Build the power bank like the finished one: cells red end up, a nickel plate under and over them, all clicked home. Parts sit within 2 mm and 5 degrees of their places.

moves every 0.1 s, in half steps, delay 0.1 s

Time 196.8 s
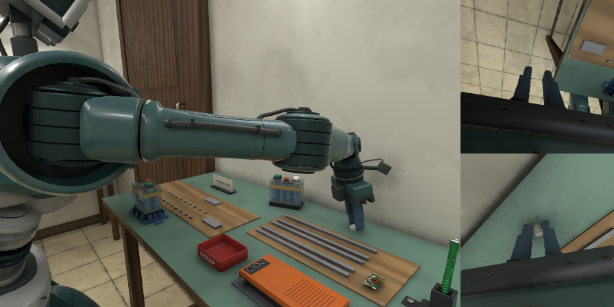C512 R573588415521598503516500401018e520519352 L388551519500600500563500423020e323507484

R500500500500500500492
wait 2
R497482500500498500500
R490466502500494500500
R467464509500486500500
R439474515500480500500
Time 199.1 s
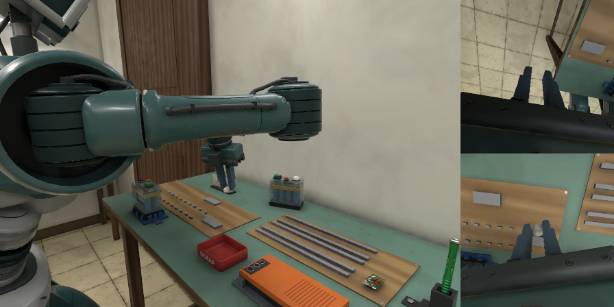C512 R487566437511598518587500450018e519508360 L388551519500600500563500423020e323507484

R398480527499470502500
R396480526499470502500
R395480527500470500500
R395480527500470500500
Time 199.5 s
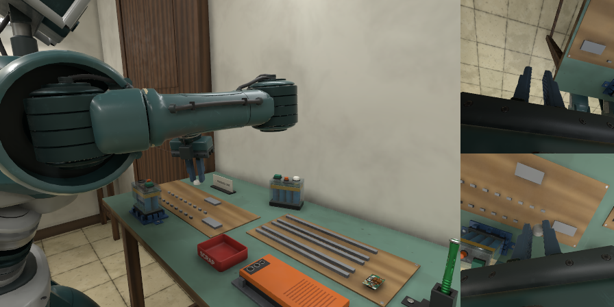C512 R464561442506598520596500471018e513506373 L388551519500600500563500423020e323507484

R398482527500470500500
R399482526502470501500
R399480526502470501500
R399480526500472500500
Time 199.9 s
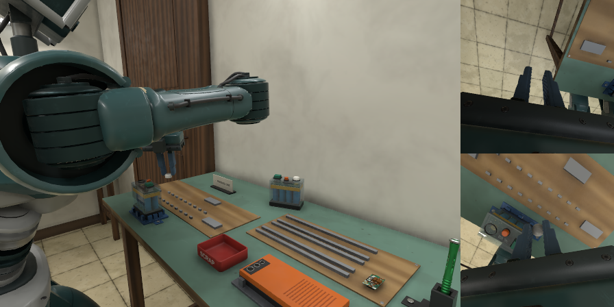C512 R442557448502598521600500493018e502504388 L388551519500600500563500423020e323507484

R409486523500474500500
R425494519500478500500
R451510512502482501500
R474524507502488501500
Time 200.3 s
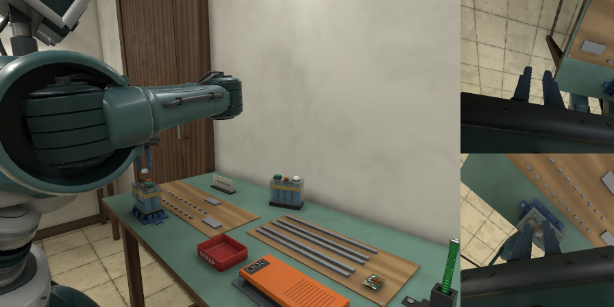C512 R423555452498598521599500512018e488502400 L388551519500600500563500423020e323507484

R492522504499494502500
hold
R500502500500500500500
hold
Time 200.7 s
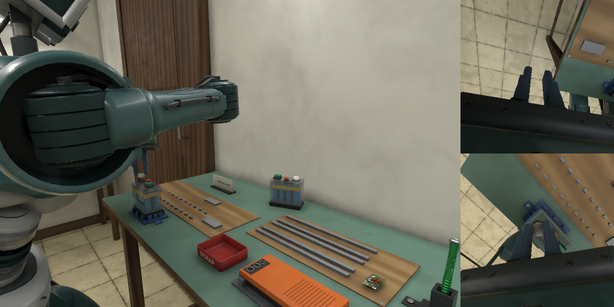C512 R422558453497598520599500515018e488504400 L388551519500600500563500423020e323507484

hold
R501506498
R500512497500500503500
R500514497
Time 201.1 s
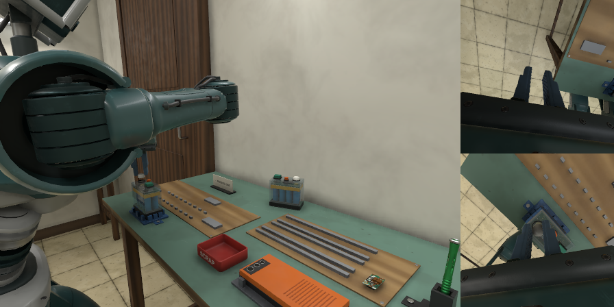C512 R422560452496598521599501515018e488505400 L388551519500600500563500423020e323507484

R500512500
R500510503
R499508504
R500510503
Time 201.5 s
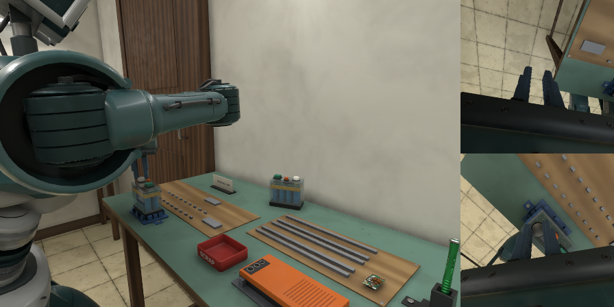C512 R422562452496598521599501515018e488506400 L388551519500600500563500423020e323507483

R500514500
R501524498
R501534498
R501540498
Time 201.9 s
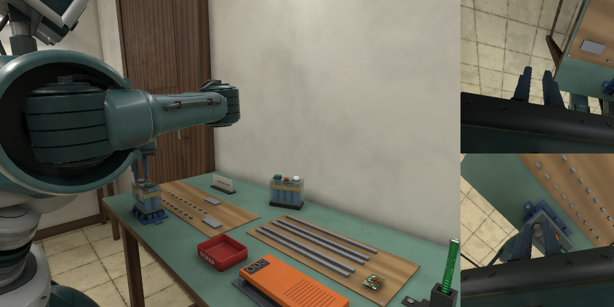C512 R422562453495597522599501515018e488506400 L388551519500600500563500423020e323507483

R501540498
hold
R503532500496500499500
R501516498
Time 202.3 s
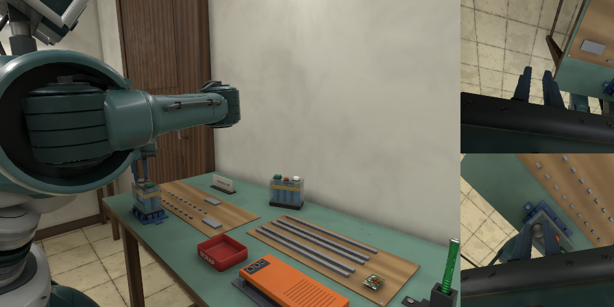C512 R422563453495597522599501515018e488507400 L388551519500600500563500423020e323507483

R501500498
R501494498
R500488500
R500488500
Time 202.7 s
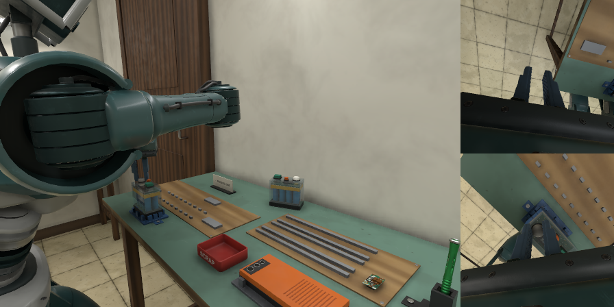C512 R422563452495598521599501515018e488506400 L388551519500600500563500423020e323507484

hold
hold
R500502500 L500500500
R500508500500500500510
R500506500500500500509
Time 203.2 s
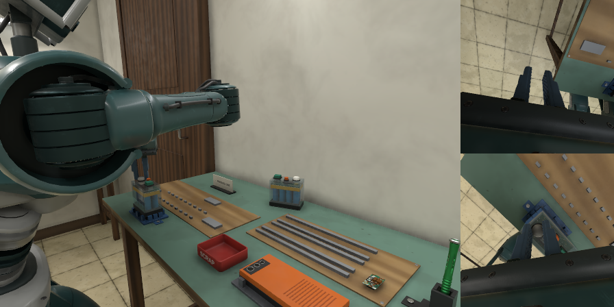C512 R422562452496598520599501515019e488506400 L388551519500600500563500423020e323507484

hold
hold
R500498500
R500482500
R503464497
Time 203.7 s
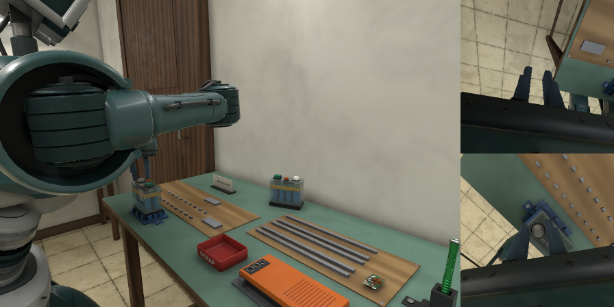C512 R422563453496598521599501515027e488506400 L388551519500600500563500423020e323507484

R511448486
R521442471
R542454446
R560470427
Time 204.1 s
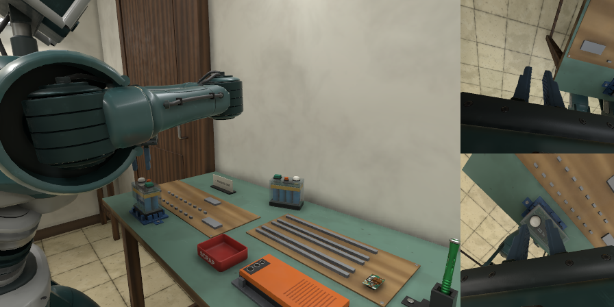C512 R425553450495598521599501515027e491501398 L388551519500600500563500423020e323507484

R568482416
R570486415
R566488420
R558490429
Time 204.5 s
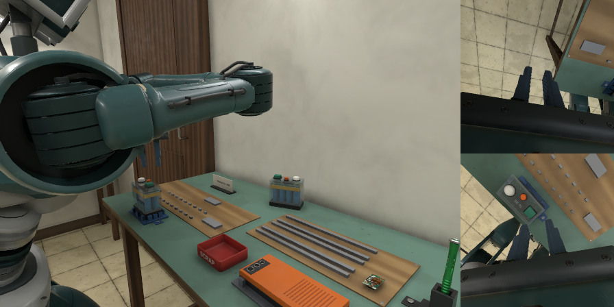C512 R440547431495598521599501515027e509499379 L388551519500600500563500423020e323507484

R545494441
R533496457
R519498477
R506498492
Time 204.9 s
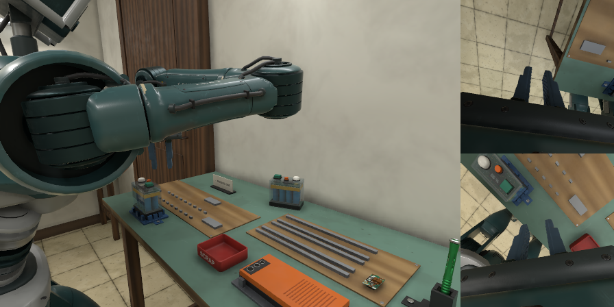C512 R448546421495598521599501515027e515499369 L388551519500600500563500423020e323507484

hold
hold
hold
hold
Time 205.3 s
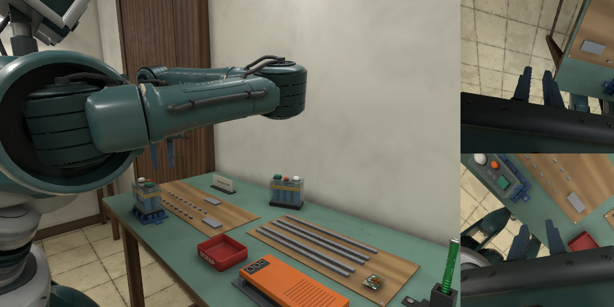C512 R449545420495598521599501515027e515499368 L388551519500600500564500423020e323507484

hold
hold
hold
hold
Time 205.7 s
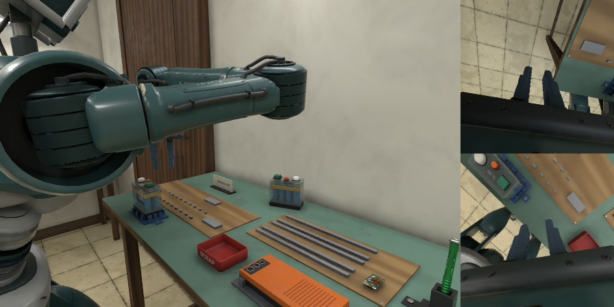C512 R449545420496598520599501515027e515499368 L388551519500600500563500423020e323507484

hold
hold
hold
hold
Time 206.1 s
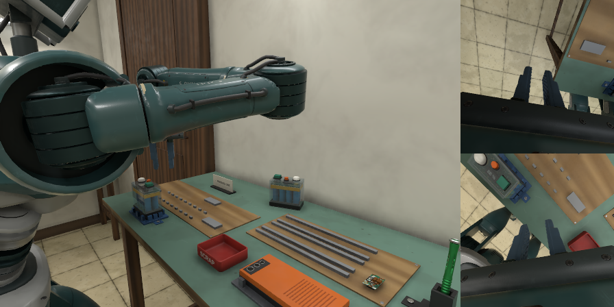C512 R449545420496598520599501515027e515499368 L388551519500600500563500423020e323507484

done
